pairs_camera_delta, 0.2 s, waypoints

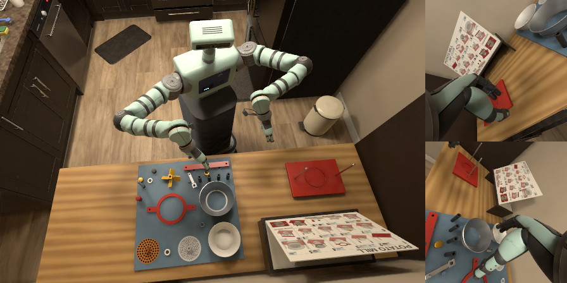R -62 95 976, -10 51 86, 80 56 -23, 81, tips 13 -10 103, 18 89 104, 3 90 105. L 265 -26 1099, 24 37 90, -29 -85 43, 31, tips 13 -18 104, 18 -61 106, 4 -61 105. Base. Camera 1207, -1 -43 -90

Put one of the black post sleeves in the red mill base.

R: position x=+1 y=-1 z=-1 | L: position x=+1 y=-1 z=+0 grip=-1 thumb thumb_x=+0 thumb_y=+0 thumb_z=+1 index index_x=+0 index_y=+0 index_z=+0 middle middle_x=+0 middle_y=+0 middle_z=+0 | base forward=+6 left=-1 turn_left=-2.1
